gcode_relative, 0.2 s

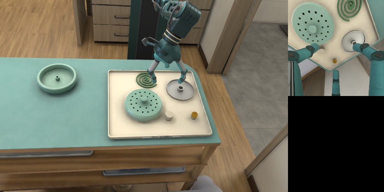R 580 106 981, -4 16 -99, -54 83 16, 91, tips 0 -54 153, 47 27 153, -47 27 153. Base. Camera 1270 21 1609, -67 1 -74, -10 99 10

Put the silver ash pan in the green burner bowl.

G91 G1 X-15.7 Y22.1 Z0.9 A-1.7 B-0.9 C8.6 S92.0
